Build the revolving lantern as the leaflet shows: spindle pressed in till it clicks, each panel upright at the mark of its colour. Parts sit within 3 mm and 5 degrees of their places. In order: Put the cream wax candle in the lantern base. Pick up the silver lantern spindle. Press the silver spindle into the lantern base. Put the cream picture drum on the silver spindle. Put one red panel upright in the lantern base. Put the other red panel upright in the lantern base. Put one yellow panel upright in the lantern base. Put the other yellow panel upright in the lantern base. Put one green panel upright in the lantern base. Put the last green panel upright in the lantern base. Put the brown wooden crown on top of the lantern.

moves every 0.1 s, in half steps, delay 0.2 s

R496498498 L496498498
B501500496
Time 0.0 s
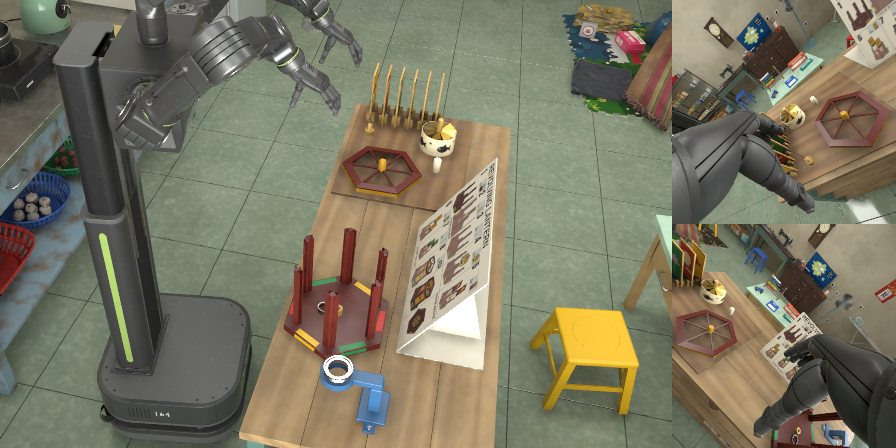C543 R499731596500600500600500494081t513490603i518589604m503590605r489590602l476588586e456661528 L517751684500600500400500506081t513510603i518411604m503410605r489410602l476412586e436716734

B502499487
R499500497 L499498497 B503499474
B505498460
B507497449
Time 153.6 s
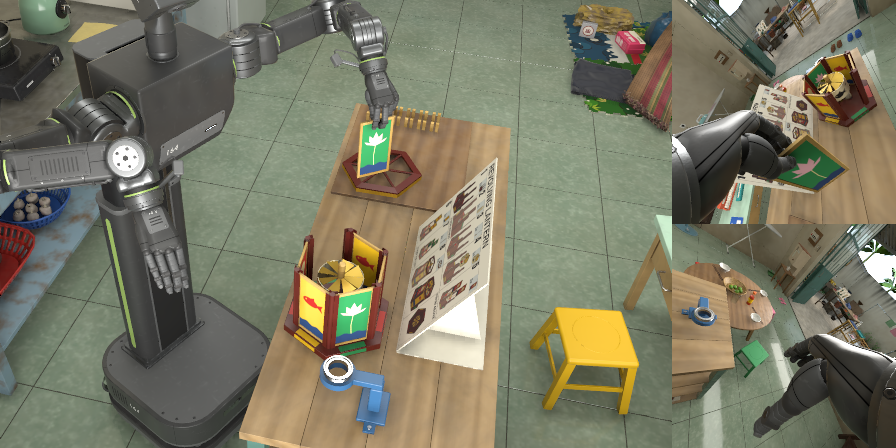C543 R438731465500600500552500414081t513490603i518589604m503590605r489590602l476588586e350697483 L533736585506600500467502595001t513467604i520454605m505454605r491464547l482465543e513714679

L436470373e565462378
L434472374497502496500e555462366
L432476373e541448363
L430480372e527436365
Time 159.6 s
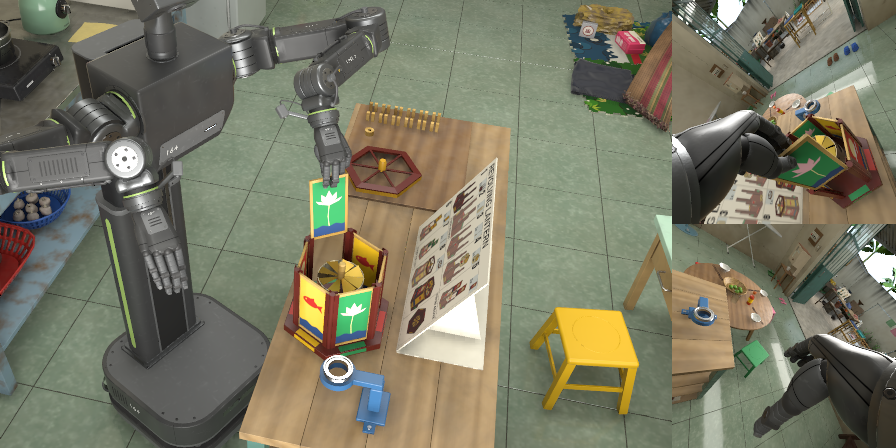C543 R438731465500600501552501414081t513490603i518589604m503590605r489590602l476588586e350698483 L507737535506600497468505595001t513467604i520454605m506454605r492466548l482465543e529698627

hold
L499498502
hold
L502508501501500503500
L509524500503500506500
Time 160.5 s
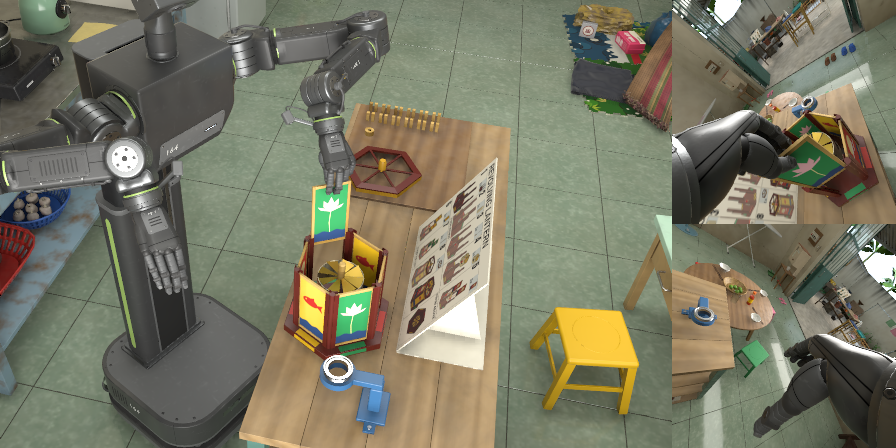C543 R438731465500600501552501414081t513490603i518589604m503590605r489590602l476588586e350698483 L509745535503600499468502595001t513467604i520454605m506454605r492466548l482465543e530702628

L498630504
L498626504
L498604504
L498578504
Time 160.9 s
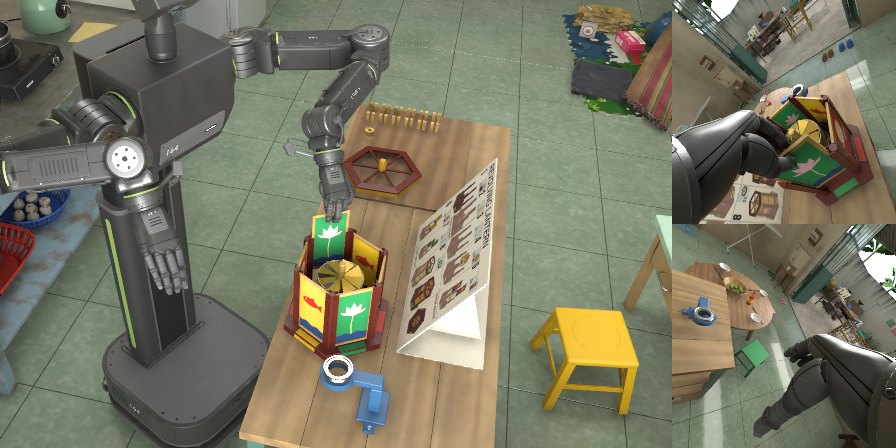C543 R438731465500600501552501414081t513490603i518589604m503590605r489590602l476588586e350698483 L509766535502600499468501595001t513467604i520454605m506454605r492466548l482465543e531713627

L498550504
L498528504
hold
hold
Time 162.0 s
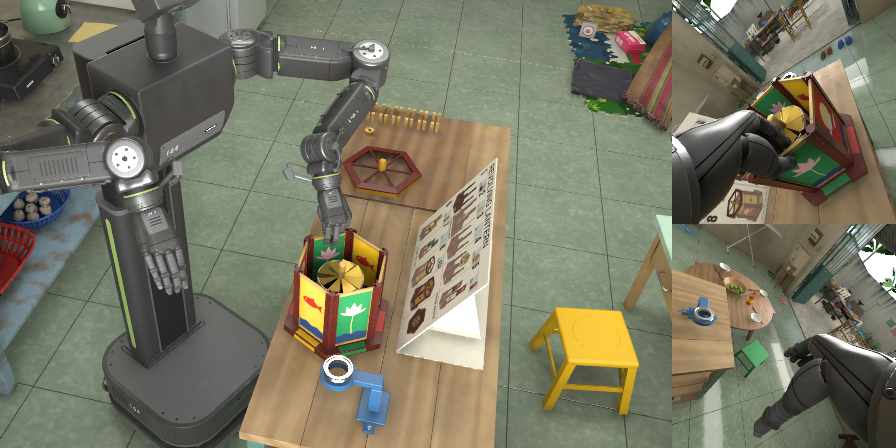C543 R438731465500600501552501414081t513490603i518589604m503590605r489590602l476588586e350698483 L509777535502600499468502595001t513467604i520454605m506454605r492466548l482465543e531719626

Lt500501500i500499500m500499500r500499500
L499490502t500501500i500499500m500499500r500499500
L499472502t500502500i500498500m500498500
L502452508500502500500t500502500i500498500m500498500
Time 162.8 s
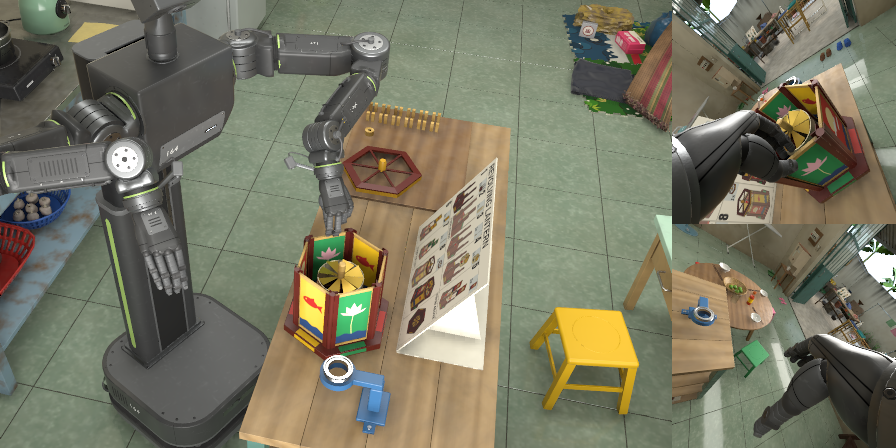C543 R438731465500600501552501414081t513490603i518589604m503590605r489590602l476588586e350698483 L511769539502600499472502596015t513475605i520447605m506447605r492466549l482466543e531714633

L548508635501530503500r500500503l501502503
L548522635501530503500r500500503l501501503e451512646
L547528634502530501500
L547532632500528500500r500500502
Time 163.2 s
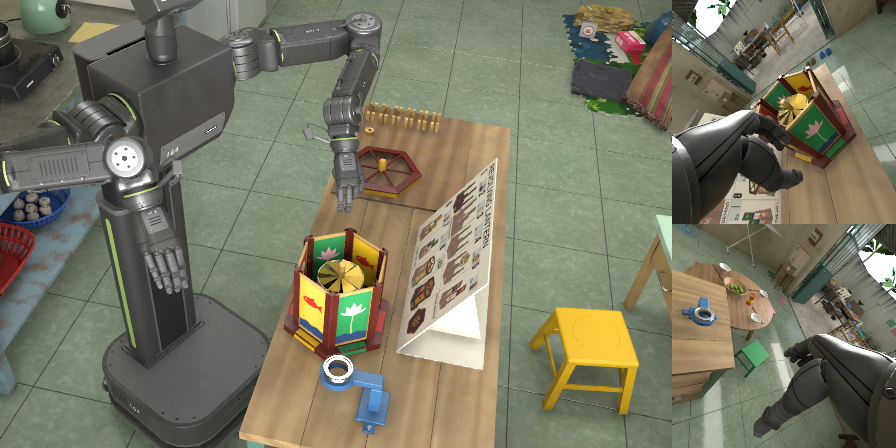C543 R438731465500600501552501414081t513490603i518589604m503590605r489590602l476588586e350698483 L518768560501600499487501599036t513485605i520437605m505436605r492466553l482468548e526715658

L547534632500526500500l500500501
L547536632502522501500l500500501
L548536635502516501500
L548536635502510501500
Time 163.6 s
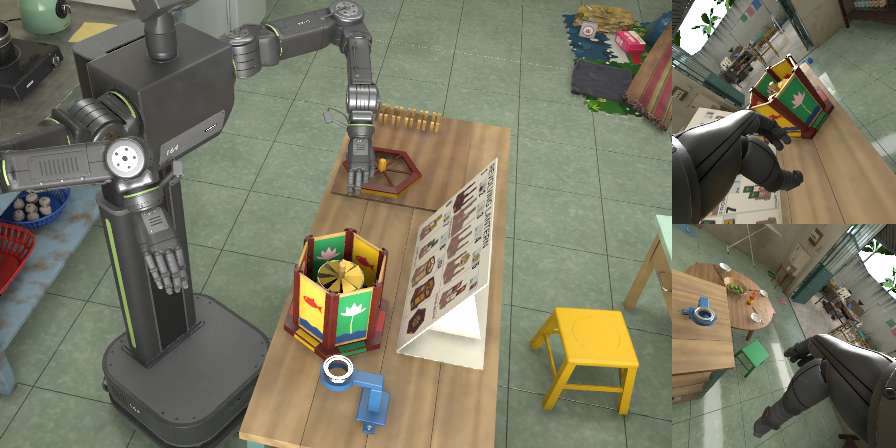C543 R438731465500600501552501414081t513490603i518589604m503590605r489590602l476588586e350698483 L526773581501600498502502600036t513485605i520437605m505436605r492466555l482468549e514718677

L547534634502506501500
L547534634
L547534634
L547536634e440510540
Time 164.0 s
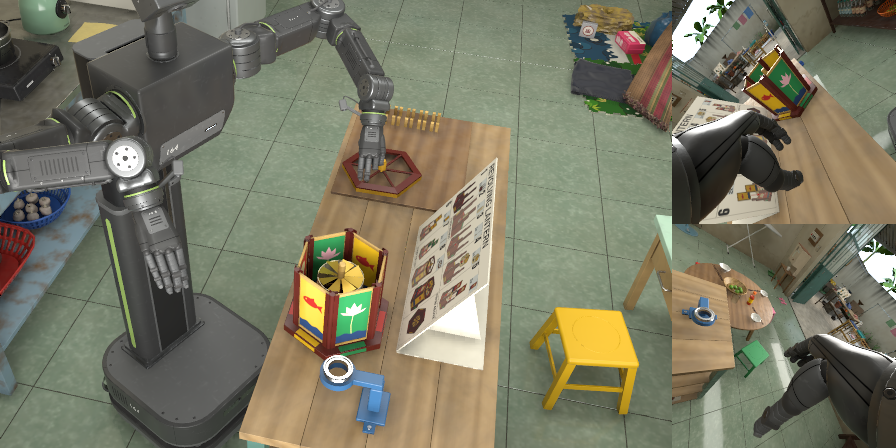C543 R438731465500600501552501414081t513490603i518589604m503590605r489590602l476588586e350698483 L534779603500600499507501600036t513485605i520437605m505436605r492466555l482467550e502720689

L547536634
L547536634
L547536634
L547536629
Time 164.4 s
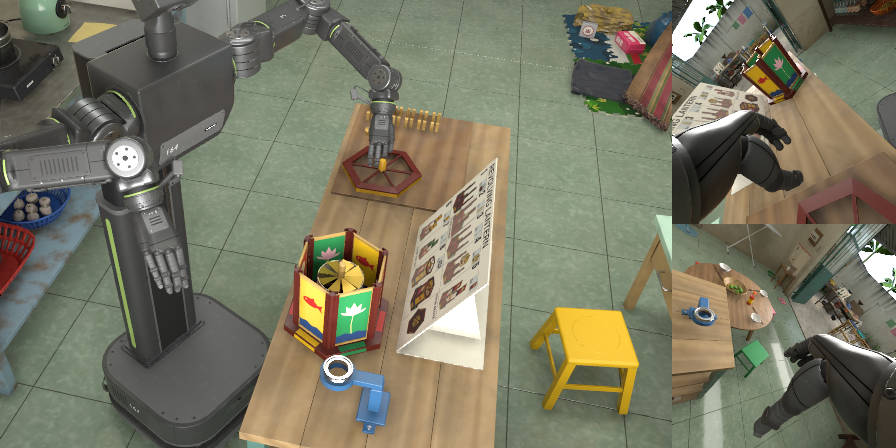C543 R438731465500600501552501414081t513490603i518589604m503590605r489590602l476588586e350697483 L542785624500600499507501600036t513485605i520437605m505436605r492466555l482467550e493721695

L540532612
L531530591504500500500
L520526560
L511524535
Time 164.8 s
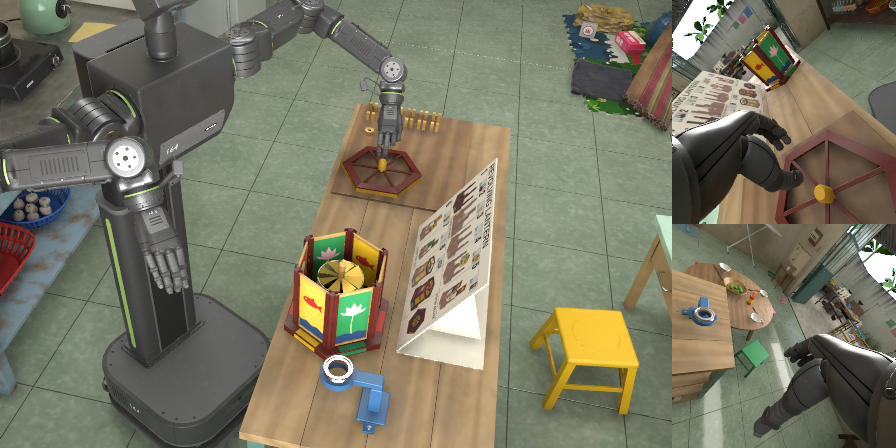C543 R438731465500600501552501414081t513490603i518589604m503590605r489590602l476588586e350697483 L548790643500600499507501600036t513485605i520437605m505436605r492466555l482467550e491722697

L502518517
L501510507
L498504504500500500500
hold
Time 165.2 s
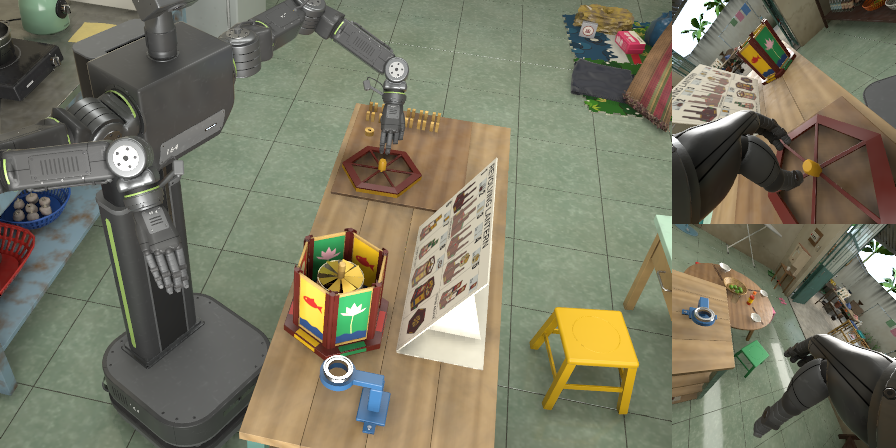C543 R438731465500600501552501414081t513490603i518589604m503590605r489590602l476588586e350697483 L550794648500600500507500600036t513485605i520437605m505436605r492466555l482467550e492722696

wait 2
L498498499
hold
L496498498
L496498495
hold
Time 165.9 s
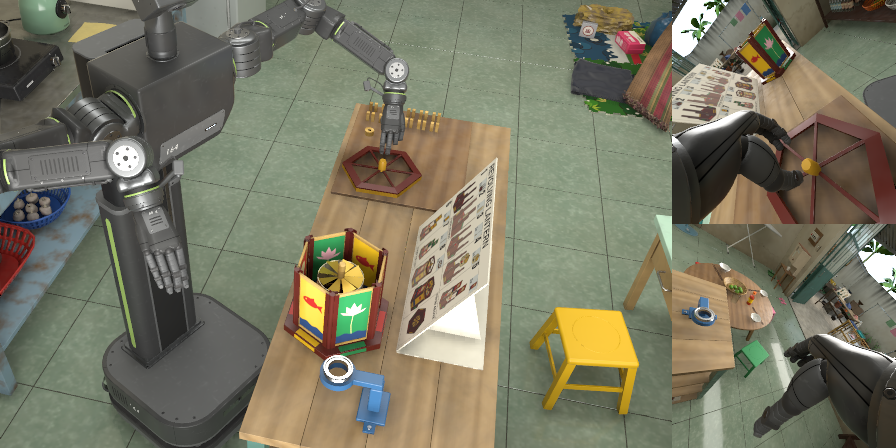C543 R438731465500600501552501414081t513490603i518589604m503590605r489590602l476588586e350697483 L550794648500600500507500600036t513485605i520437605m505436605r492466555l482467550e492722696

hold
hold
hold
L498514499
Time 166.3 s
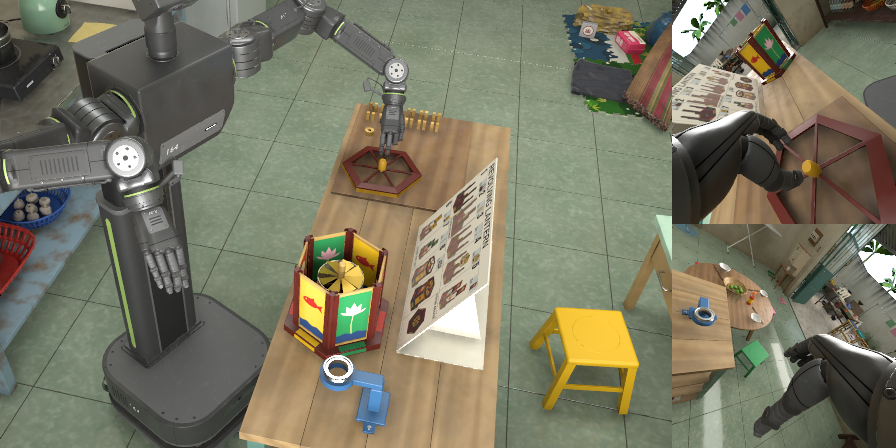C543 R438731465500600501552501414081t513490603i518589604m503590605r489590602l476588586e350697483 L550794647500600500507500600036t513485605i520437605m505436605r492466555l482467550e492722696

L498530499
L500554500
L500568500
L500564500
L499552502
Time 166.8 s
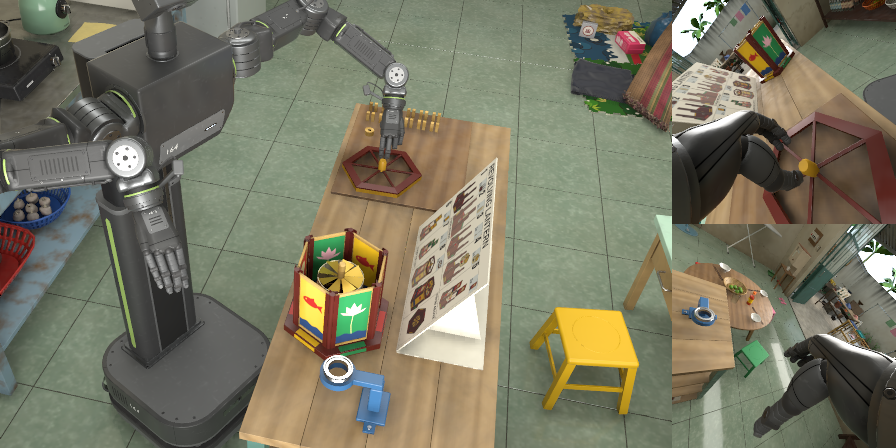C543 R438731465500600500552500414081t513490603i518589604m503590605r489590602l476588586e350697483 L550800647499600500507500600036t513485605i520437605m505436605r492466555l482467550e495722694

L497532501
L497518501
L497508501
hold
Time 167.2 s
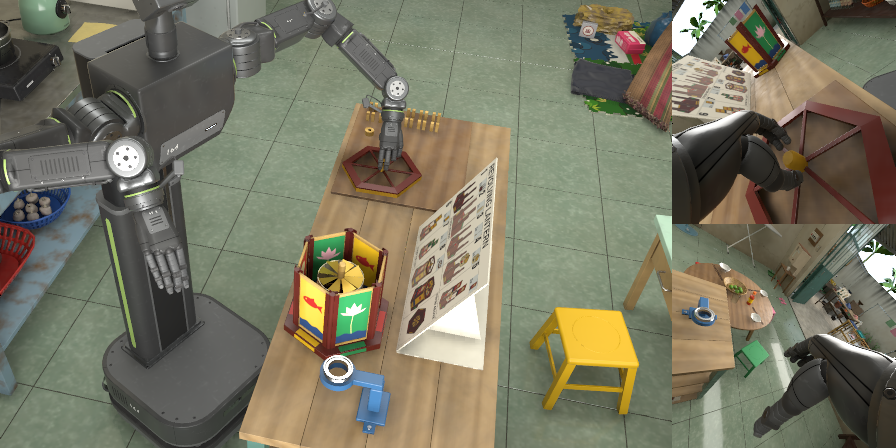C543 R438731465500600500552500414081t513490603i518589604m503590605r489590602l476588586e350697483 L550808647499600500507500600036t513485605i520437605m505436605r492466555l482467550e499722692

hold
hold
Lt500497500i499502500m500502500
Lt500495500i499504500m500504500
Lt500495500i500504500m500504500
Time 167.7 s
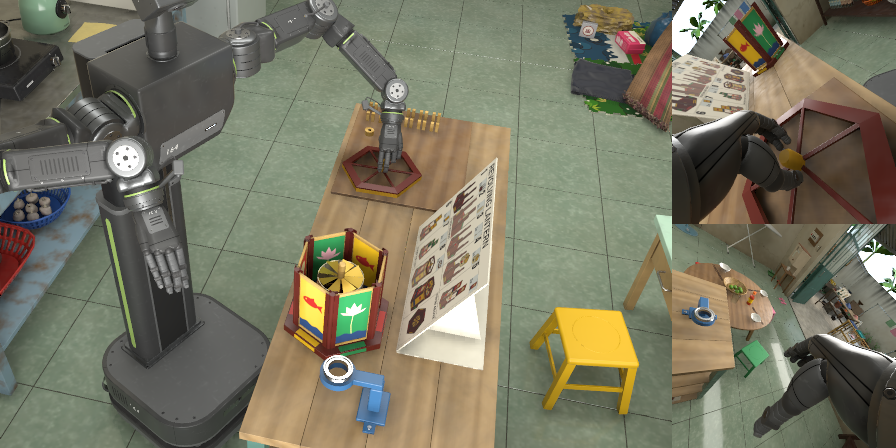C543 R438731465500600500552500414081t513490603i518589604m503590605r489590602l476588586e350697483 L550809647500600500507500600036t513485605i520437605m505436605r492466555l482467550e499722691

Lt500495500i500504500m500504500
Lt500496500i500504500m500504500
Lt500496500i500504500m500504500
Lt500495500i500504500m500504500
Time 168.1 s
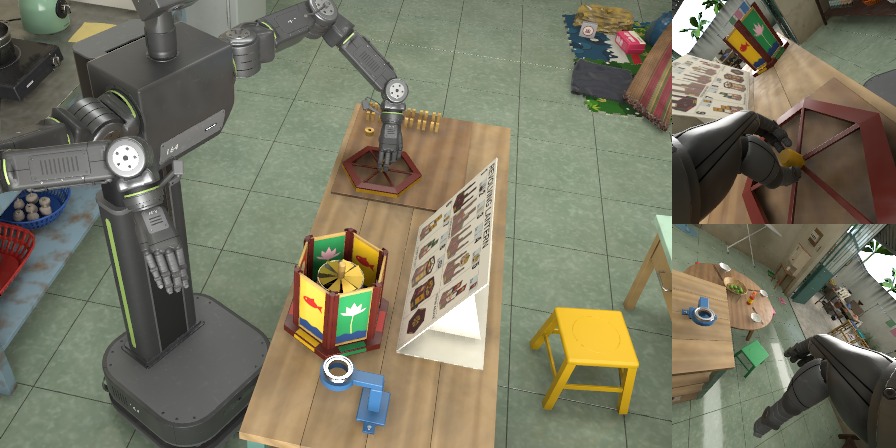C543 R438731465500600500552500414081t513490603i518589604m503590605r489590602l476588586e350697483 L550809647500600500507500600026t513480605i520442605m505441605r492466555l482467550e499722691

Li500504501m500504501
Lt500501499i500504500m500504500
Lt500501500i500499500m500505500
Lt500499500i500501500m500501500
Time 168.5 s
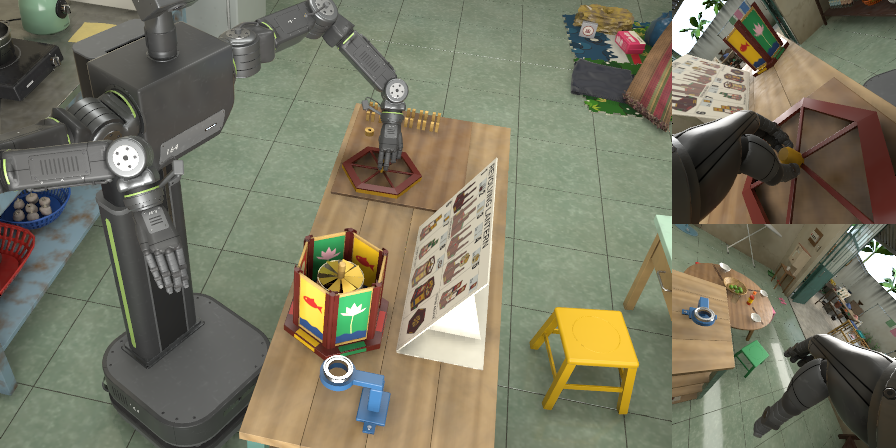C543 R438731465500600500552500414081t513490603i518589604m503590605r489590602l476588586e350697483 L550809647500600500507500600018t513477605i520446606m505446606r492466555l482467550e499722691

Lt500492498i500504499m500501499r500500499
L497496501r500500497l500500498
L497478496t500494499
L495454488500498500500t500494499i499504499m500502499
L487432461500494500500t501494499r500500498l500499498
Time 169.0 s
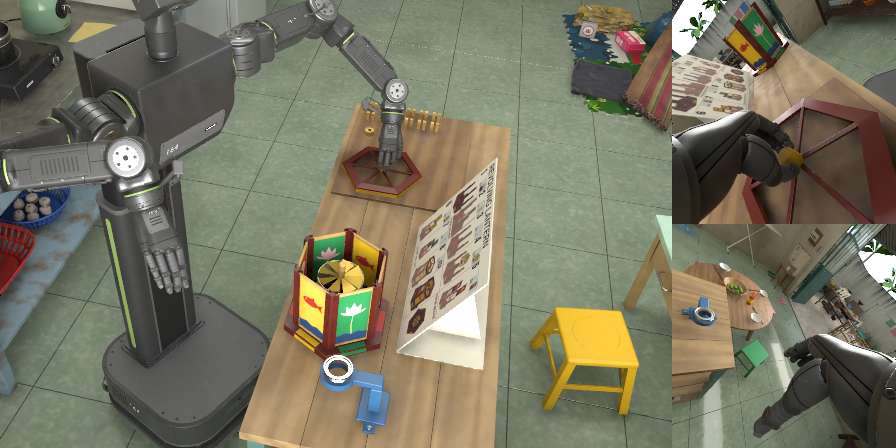C543 R438731465500600500552500414081t513490603i518589604m503590605r489590602l476588586e350697483 L550809647500600500507500600016t513476604i521447606m505447605r492466554l482467549e499722692

L478418431500492500500
L471418405500490500500t502493498m500503499r500500498
L468422390498488499500l500499498
L467426383498488499500t501492498i499505499r500499498
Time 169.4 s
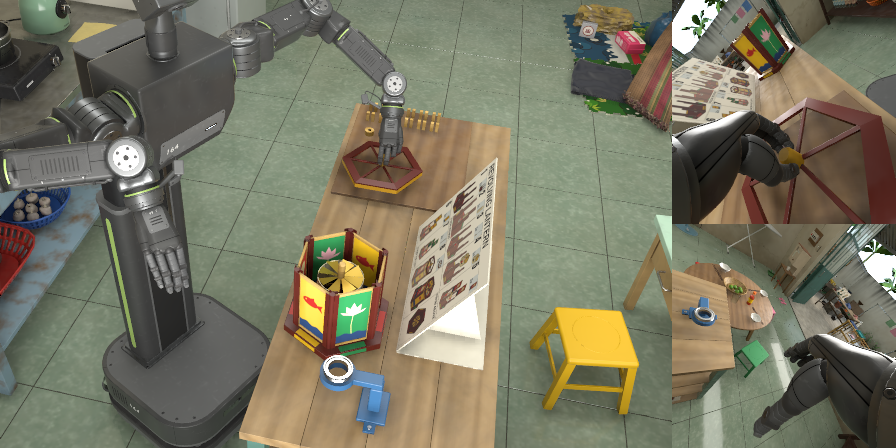C543 R438731466500600500552500414081t513490603i518589604m503590605r489590602l476588586e350697483 L549800642500600500505500600016t512476604i520447606m505447605r492466552l482467547e495721694

L468428381498486499500m500503499
L466430382498486499500l500500499
L466430382497486501500
L464430381497488501500
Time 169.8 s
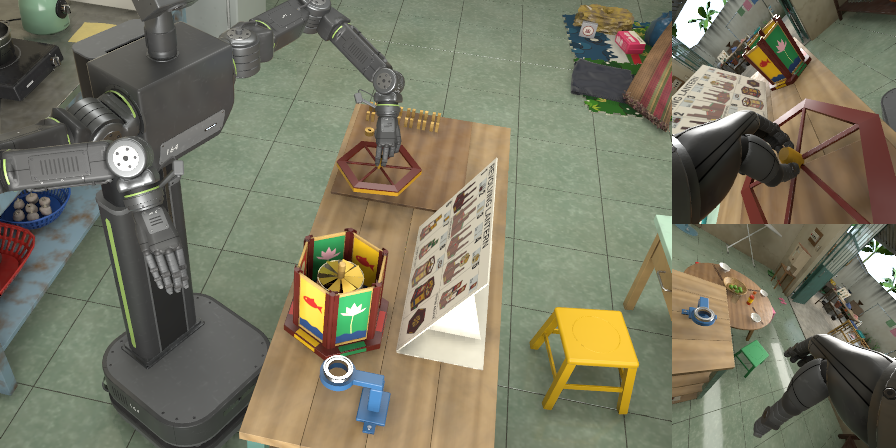C543 R438731465500600500552501414081t513490603i518589604m503590605r489590602l476588586e350697483 L544786621500600501497499600016t513476604i520447606m505447605r492465549l482466545e497719693

L466430380497486501500
L466430380499486502500
L466430382500486500500
L466430382498486499500r499500499
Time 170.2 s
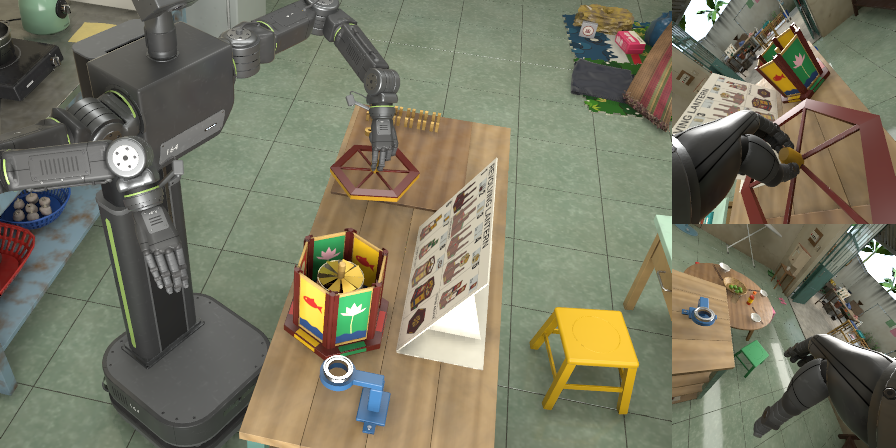C543 R438731465500600500552500414081t513490603i518589604m503590605r489590602l476588586e350697483 L539775601500600500490500599016t513476604i520447606m505447605r492465549l482466544e505718687

L466432380498486499500
Re500500500 L466438377498486499500e570478406
L465446375497486501500e569474396
L464458372498486499500e565470383
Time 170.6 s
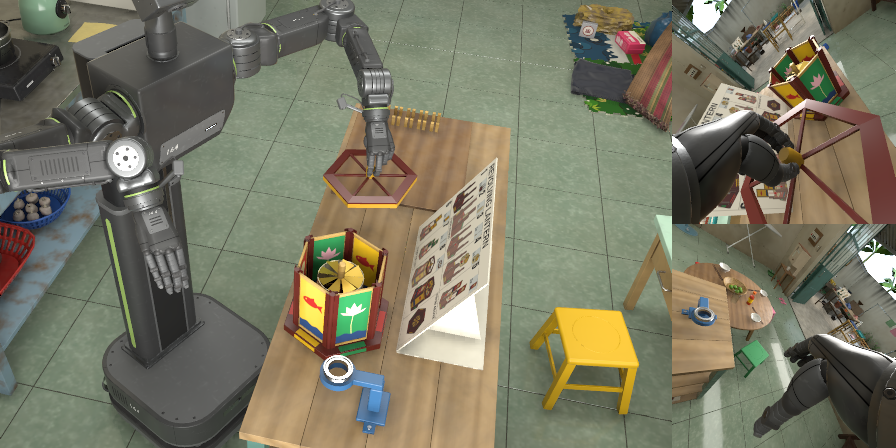C543 R438731465500600500552500414081t513490603i518589604m503590605r489590602l476588586e350697483 L534766584500600501483499599016t513476604i520447606m505447605r491465549l482466544e513718678

L463468369498486499500
L462474367498484499500
L462476367498484499500
L461478366498484499500
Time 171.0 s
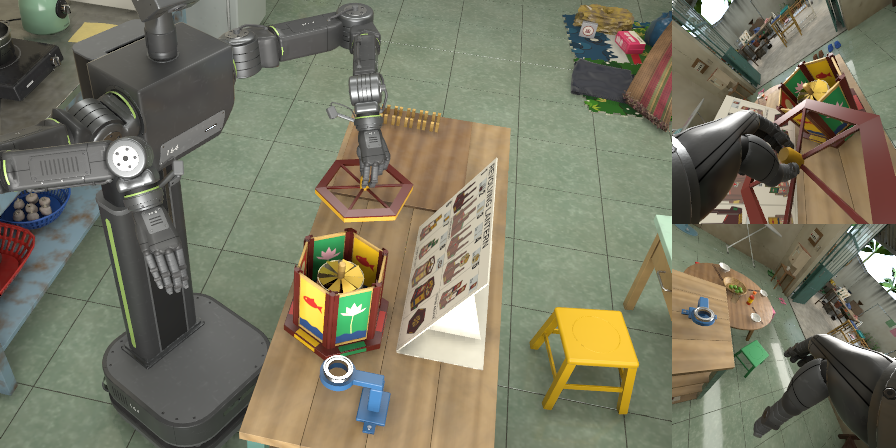C543 R438731465500600500552500414081t513490603i518589604m503590605r489590602l476588586e350698483 L528758560500600501474499597016t513476604i520447606m505447605r491465548l482466544e527712654

L461478366498486499500e517478350
L461480368498486499500e504476352
L462480371498486499500
L467484387498486499500
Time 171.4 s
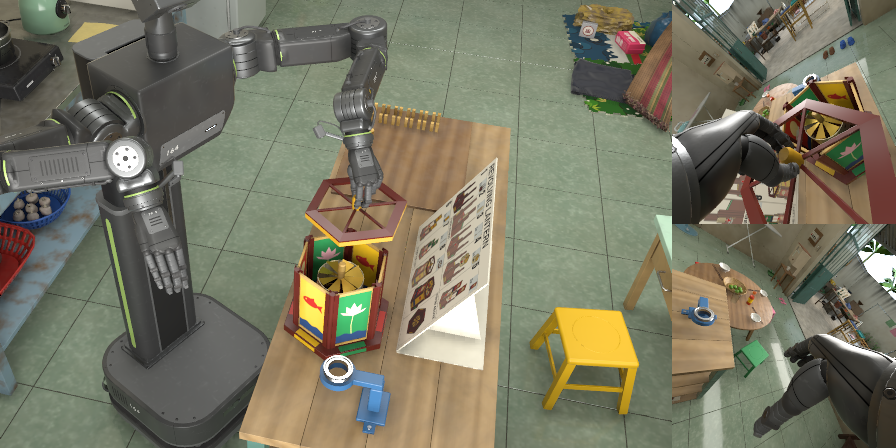C543 R438731465500600500552500414081t513490603i518589604m503590605r489590602l476588586e350698483 L523754537500600501466499594016t513476604i520447606m505447605r491465548l482466544e531708630

L473486406497488501500
L481492433
L488496455498494499500
L494502477
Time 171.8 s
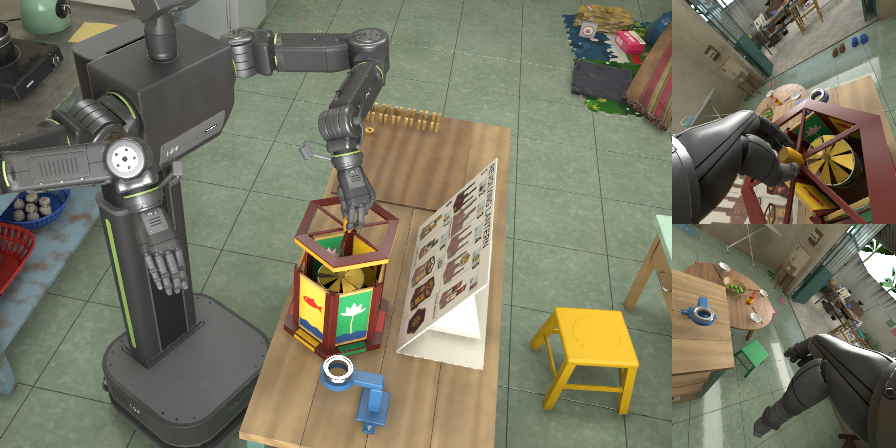C543 R438731465500600501552501414081t513490603i518589604m503590605r489590602l476588586e350698483 L518752518500600501459499591016t513476604i520447606m505447605r491465548l482466544e528706612

L497504489498498499500
hold
L499502502
hold
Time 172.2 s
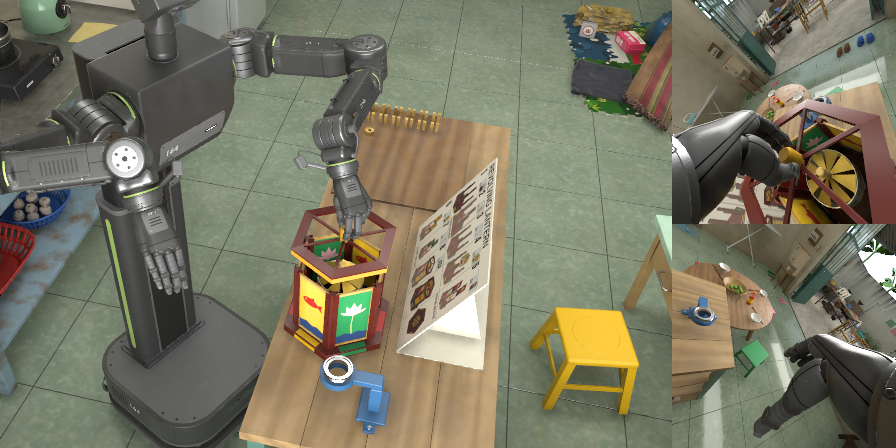C543 R438731465500600501552501414081t513490603i518589604m503590605r489590602l476588586e350698483 L517752514500600500458500591016t513476604i520447606m505447605r491465548l482466544e527707608

hold
hold
hold
Lt502492499i499506498
L502500505
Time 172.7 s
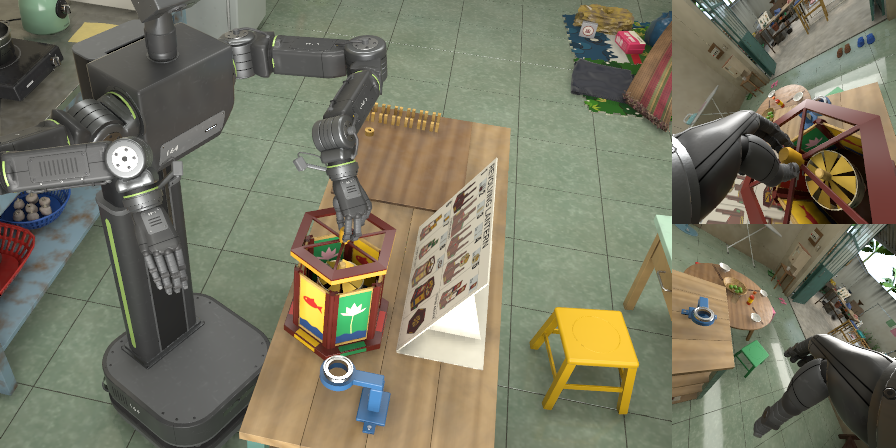C543 R438731465500600501552501414081t513490603i518589604m503590605r489590602l476588586e350698483 L517752514500600500458500591016t513476604i520447606m505447605r491465548l482466544e528707608

L501500507
hold
L499498506
hold
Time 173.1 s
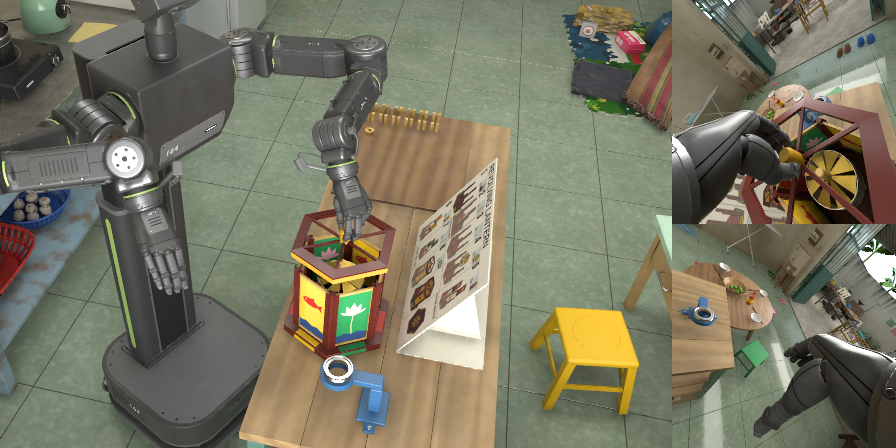C543 R438731465500600501552501414081t513490603i518589604m503590605r489590602l476588586e350698483 L517753514500600500458500591016t513476605i520447606m505448605r491465548l482466544e528707609

hold
L500506504501500503500
L500518504
L500534504502500505500t501492497m500502500
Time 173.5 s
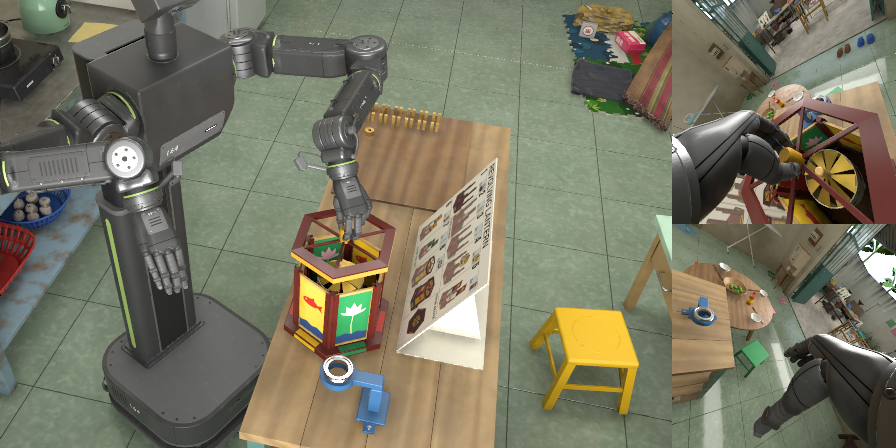C543 R438731465500600501552501414081t513490603i518589604m503590605r489590602l476588586e350698483 L517753514500600500458500591016t513476605i520447606m505448605r491465548l482466544e528707609

L501546503502498505500e502522496
L501544503e500516496
L501534503501500503500
L500522504
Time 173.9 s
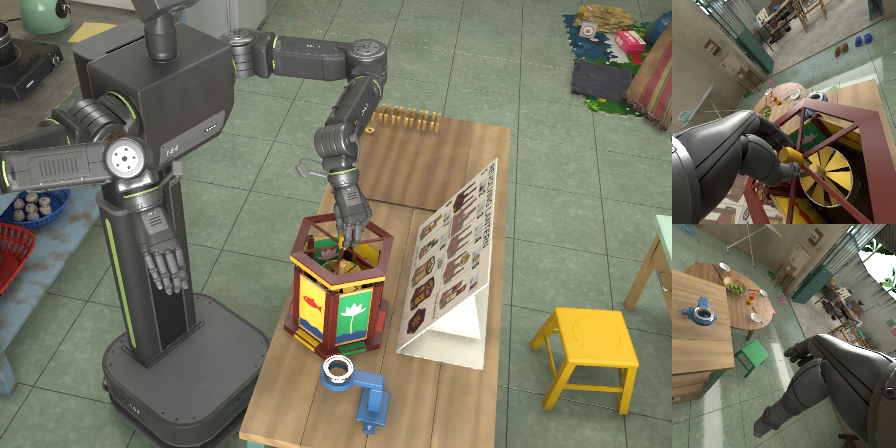C543 R438731465500600501552501414081t513490603i518589604m503590605r489590602l476588586e350698483 L517758514497600501457498590016t513476604i520447606m505448606r491465548l482466544e528710609

L500516504
L500516504
L498516504
L499516502
